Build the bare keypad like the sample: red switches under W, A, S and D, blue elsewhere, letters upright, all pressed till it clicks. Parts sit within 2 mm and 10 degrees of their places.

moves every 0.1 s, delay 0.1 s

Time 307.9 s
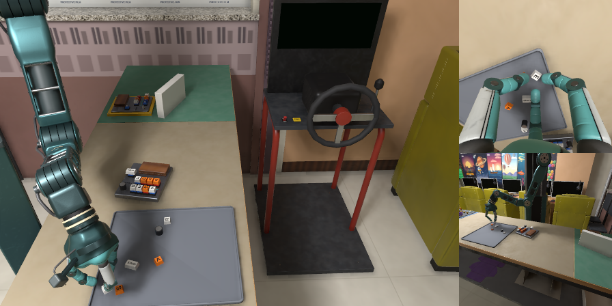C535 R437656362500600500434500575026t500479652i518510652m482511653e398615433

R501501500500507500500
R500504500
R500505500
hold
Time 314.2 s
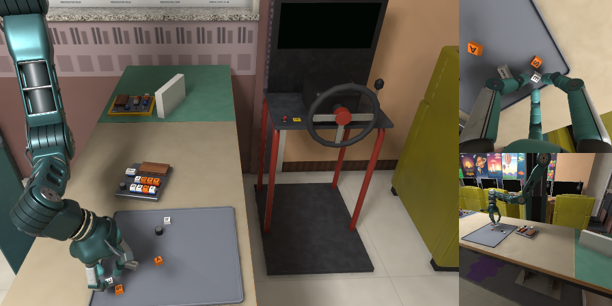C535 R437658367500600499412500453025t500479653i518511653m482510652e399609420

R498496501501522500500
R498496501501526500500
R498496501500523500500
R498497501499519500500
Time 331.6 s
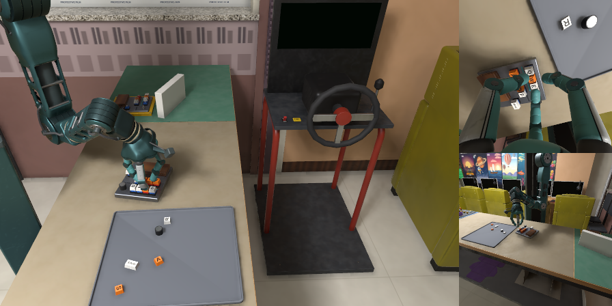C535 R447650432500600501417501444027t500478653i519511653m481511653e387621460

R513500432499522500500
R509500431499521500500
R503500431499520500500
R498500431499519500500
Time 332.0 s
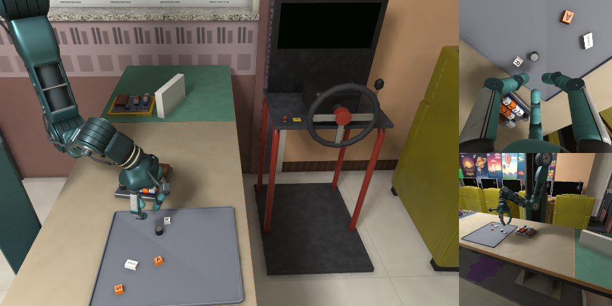C535 R452650409500600501405500468027t500478653i519511653m481511653e397619446

R492501432499519500500
R487504435499518500500
R485506444499515500500
R486508456499511500500
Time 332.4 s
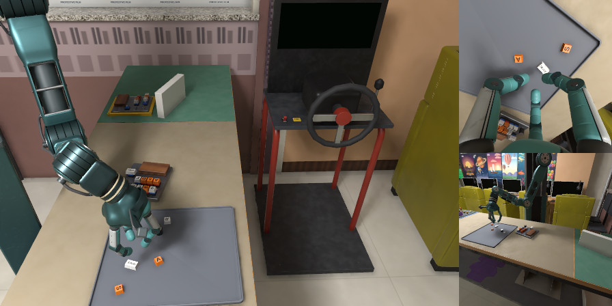C535 R449650378500600501400500497027t500478653i519511653m481511653e401614432

R488510469499508500500
R491513479499506500500
R494512488
R497510495499502500500
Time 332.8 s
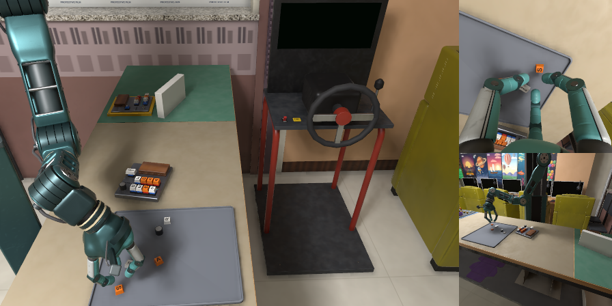C535 R444655364500600501401500510027t500478653i519511653m481511653e401611425

R499506499
R500504500
R501502500
R500502500
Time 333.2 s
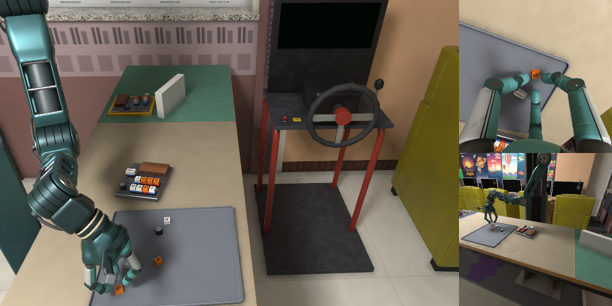C535 R443658363500600500401500512027t500478653i519511653m481511653e400611425

hold
hold
hold
R500505501
R500511501500501500500
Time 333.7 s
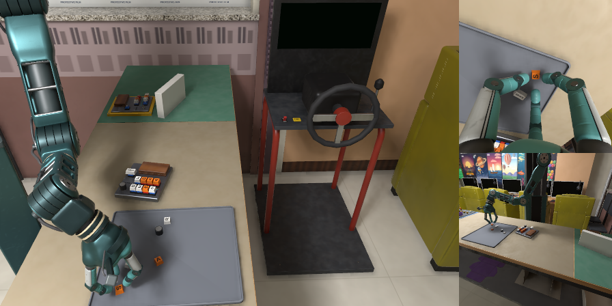C535 R443658363500600500401500512027t500478653i519511653m481511653e400611425

R500513500
R500510499
R500506500
R500503500
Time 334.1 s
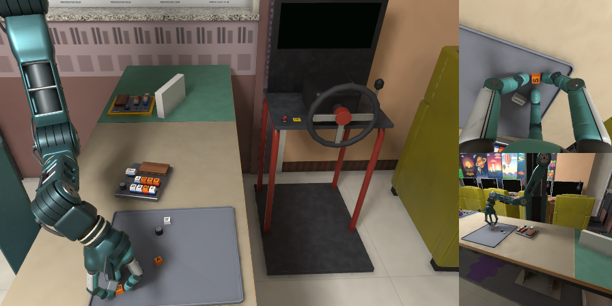C535 R443662363500600500401500513027t500478653i519511653m481511653e400612426

hold
R500500500
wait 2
Rt500506500i495497500m505497500
hold
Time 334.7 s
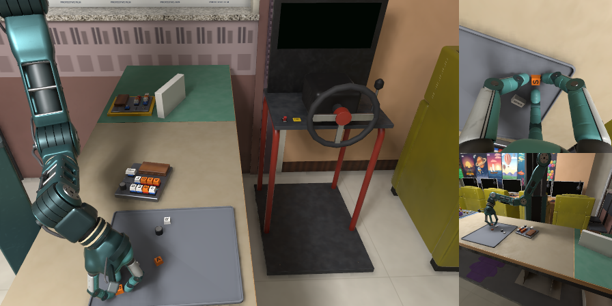C535 R443663363500600500401500513027t500479653i519511653m481511653e400612426

Rt500506500i495497500
Rt500506500i495497500m505497500
Rt500501500i499499500m505497500
Rt500500499i499500499m505497500
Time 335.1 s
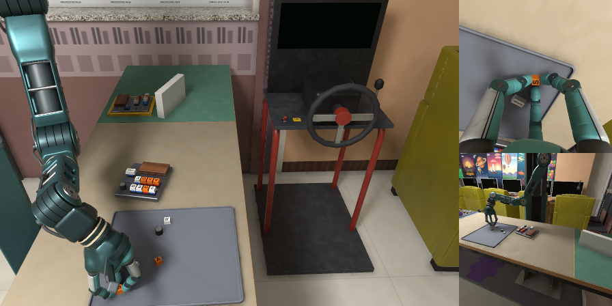C535 R443663363500600500401500513015t500485654i515509654m487507653e400612426

Rm505497500
Rm505497500
Rt500502499i498499499m501499499
Rt500505498i494496497m505497497
Rt500506497i492495496m505497496
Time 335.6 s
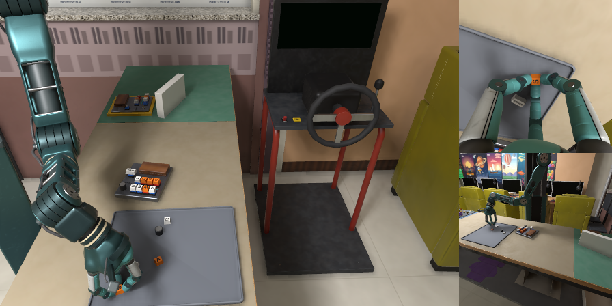C535 R443663363500600500401500513012t500484653i515509653m492505653e400612426

Rt500505498i493496497
hold
hold
R500498500i494496497
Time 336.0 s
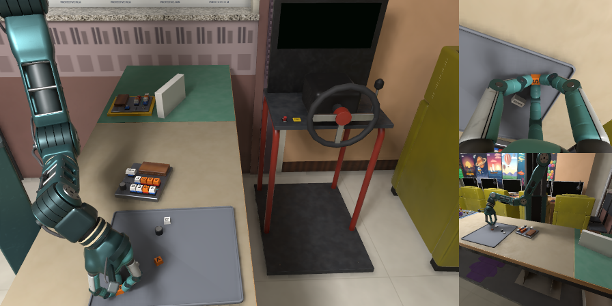C535 R443663363500600500401500513010t500485652i514508652m493504652e400612426

R500495500
R500491500
R500488501
R502481507499497500500
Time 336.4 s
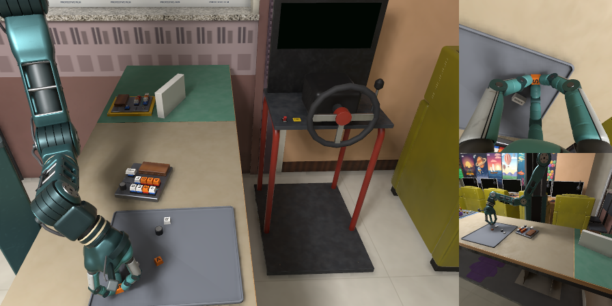C535 R443662363500600500401500513010t500485652i514508653m493504652e400612426

R505475515497493499500
R511474526493483497500
R516478535488473496500
R518486533483465496500t500505498i494495497m503498498
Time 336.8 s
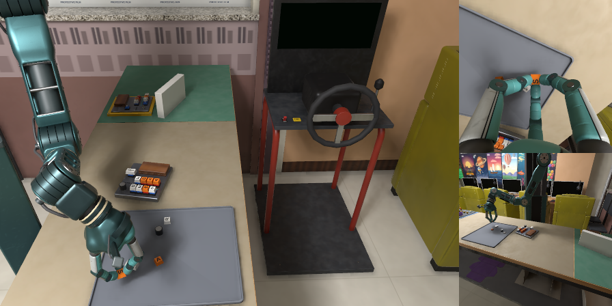C535 R445652368502600495400502501010t500485652i514508653m493504652e400613429

R519493526479463496500i494495497
R520497518477463496500i494495497
R521498513475464497500i494495497
R521498511474464498500i494495497
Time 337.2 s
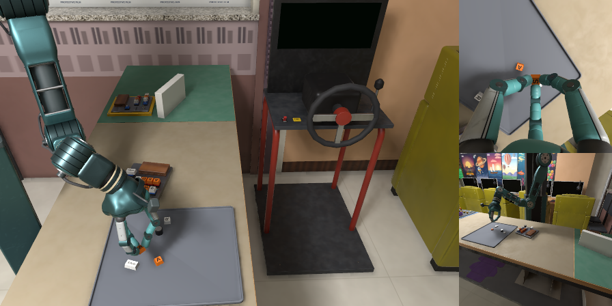C535 R454648379516594471412500453010t500485652i514508653m493504652e398617440

R521499514474464500500i494495497
R518499521476463504500i495495497
R515499529478462507500i495495497
R514499534479462508500i494495497m503498499
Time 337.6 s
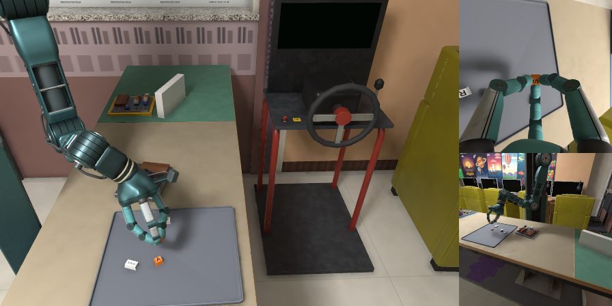C535 R463647384535581452446476419010t500485652i514508653m493504652e396619447

R516500537479463508500i494495497
R518499541478463507500i494495497
R518499545478462507500i495495497m503498498
R517499550478461506500i495495497
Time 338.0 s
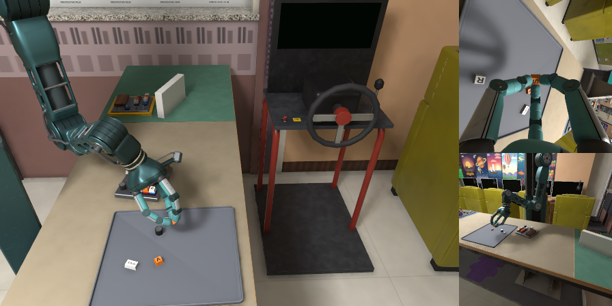C535 R470647399552571452496446416010t500485652i514508653m492504652e394620454

R516500554478461505500i495495497
R514500559480462504500i494495497
R511499563482463503500i494495497
R507500565483464502500i495495497
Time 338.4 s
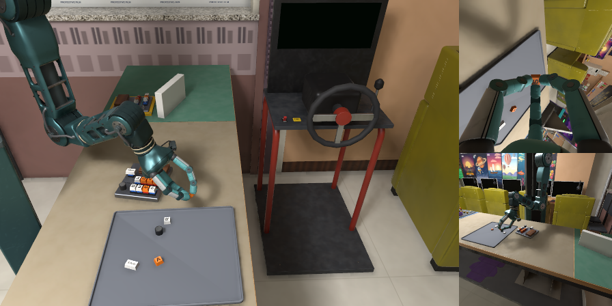C535 R477646421570562465540425447010t500485652i514508653m492504652e389621460

R503500566485465502500i495495497
R498500566486466502500i495494497
R494499565488467501500i495494497
R488500564489467500500i495494497
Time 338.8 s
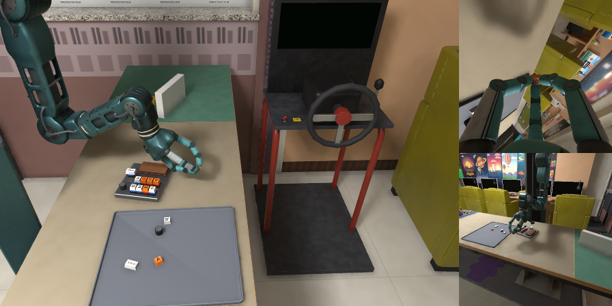C535 R479646449579560489559420490010t500485652i514508653m492504652e383621462

R485500564489468500500i495494497m502498499
R480501563489468500500i495494497
R477500562490468500500i495494497
R472500559491468500500i495494497
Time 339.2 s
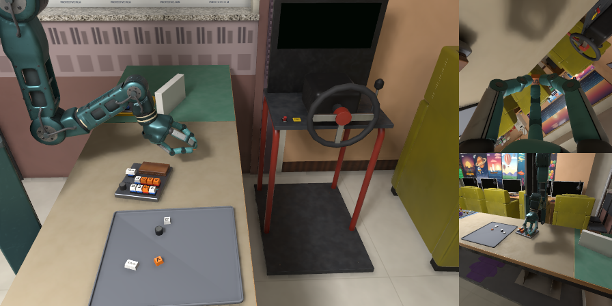C535 R474646476578561515555422530010t500485652i514508653m492504652e378621460

R469500558491467500500i495494497
R465500555491467499500i495494497
R461500553490467498500i495494497
R457500549490466498500i495494497
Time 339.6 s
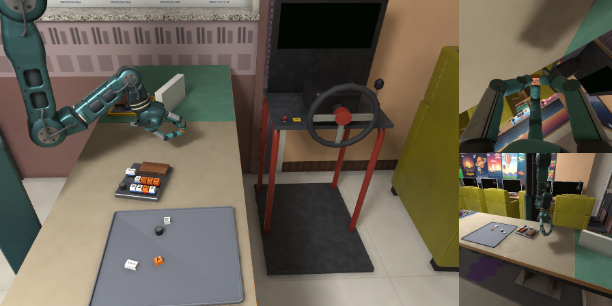C535 R461646501565564540533428561010t500485652i514508653m492505652e377621457

R454500547490465498500i495494497
R452501544489464497500i495494497
R450501542489463495500i495494497
R448500541489461494500i495494497
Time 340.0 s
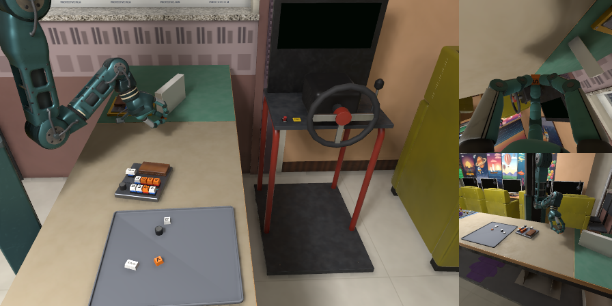C535 R443646521544570556496439579010t500485652i514508653m492505652e379621454

R447500542490460492500i495494497
R448500542490460491500i495494497
R449501542489460490500i495494497
R452501546487463491500i495494497
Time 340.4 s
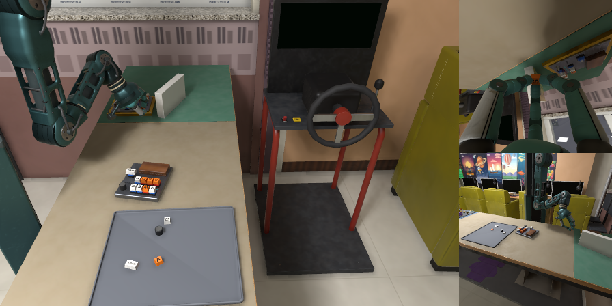C535 R421647538519576562447455572010t500485652i514508653m492505652e384621457

R457501551485468493500i495494497
R467501556482477495500i495494497
R478501558481485497500i495494497
R491501555481491498500i495494497
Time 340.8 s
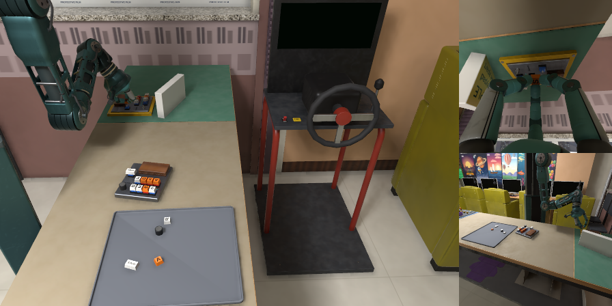C535 R403648558502587549416475548010t500485652i514508653m492505652e386620479

R501501550481495499500i495494497
R507502541481498499500i495494497
R510503528480500500500i495494497
R511505516481501500500i495494497
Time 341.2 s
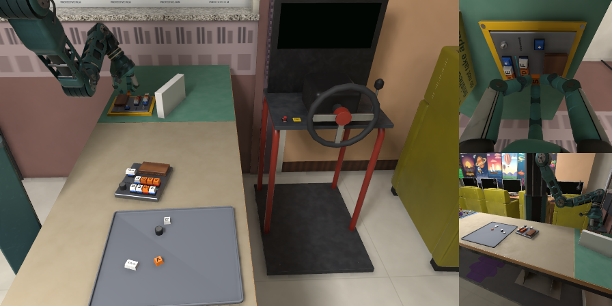C535 R402649579500597523411490545010t500485652i514508653m492505652e386607509

R511507512485501500500i495494497
R509508511490501500500i495494497
R506508507i495494497
R502508502i495494497
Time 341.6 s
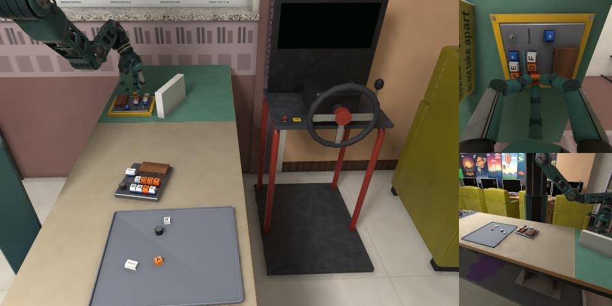C535 R406651584500600501412499547010t500485652i514508653m492505652e388592526

R500506499i495494497
R499503499i495494497
R500502500i495494497
Ri495494497
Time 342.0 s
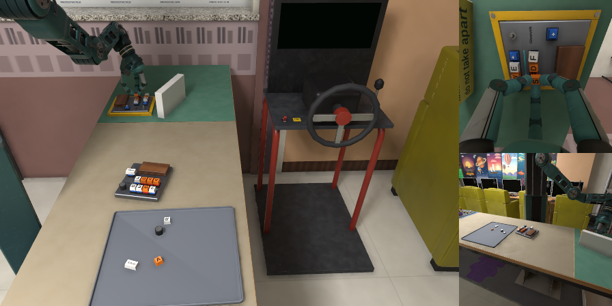C535 R407654585500600500412500548010t500485652i514508653m492505652e388590527

Ri495494497
Ri495494497
Ri495494497
Ri495494497
Ri495494497m502498499
R502501500i495494497
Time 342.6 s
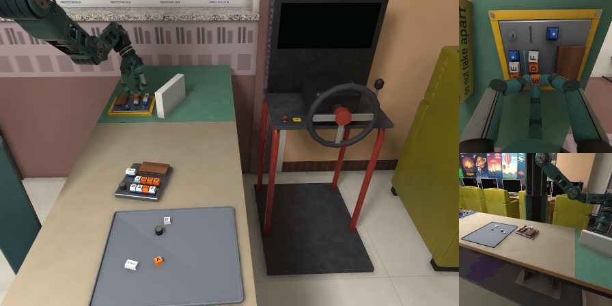C535 R407654585500600500412500548010t500485652i514508653m492505652e388590527

R503503500i495494497
R503504500i495494497
R501505499i495494497
R500505500i495494497
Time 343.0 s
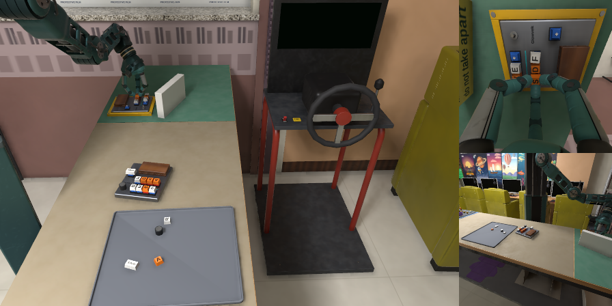C535 R408655585500600500412500547010t500485652i514508653m492505652e389590528

R500505500i495494497
R500504500i495494497
R500503499i495494497
R500502499i495494497
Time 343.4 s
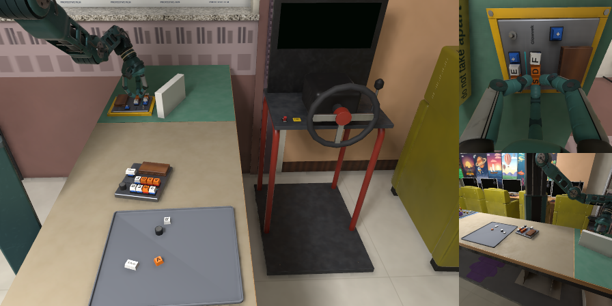C535 R408657585500600500412500548010t500485652i514508653m492505652e389590528

Rt500504499i496496498m501499499
Ri496496498m501499499
R500501500t500504498i495495497m502498499
Rt500505498i495495497
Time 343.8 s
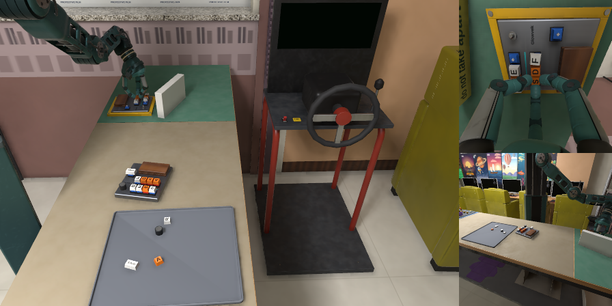C535 R408657585500600500412500548010t500485653i514508653m492505652e389590528

Ri495495497m503498499
Rt500503499i497496498m502499499
Rt500501500i499499500m500500499
Rt500499500i501500500m499500500
Rt500498500i501501500m498501500
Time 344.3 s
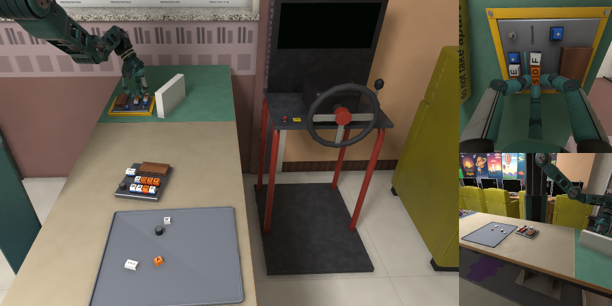C535 R408657585500600500412500548011t500484653i514508653m492505652e389590528

Rt500498499i502501499m498501500
Rt500497500i502501500m497502501
Ri502501500m496502501
Rt500499500
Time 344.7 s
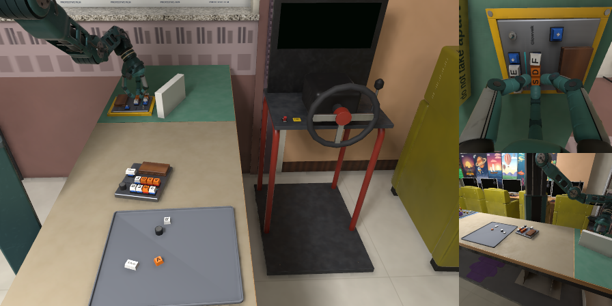C535 R408657585500600500412500548015t500482653i516509652m492505651e389590528

R500499500t500501500i499500500m495503501
R500495500t500501500
R500492500
R500492501m497502501
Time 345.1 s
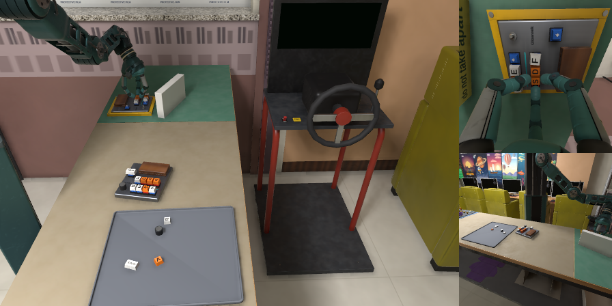C535 R408656584500600500412500547018t500482653i516509652m487507652e389590527

R500493501m497502500
Rm498501500
hold
hold
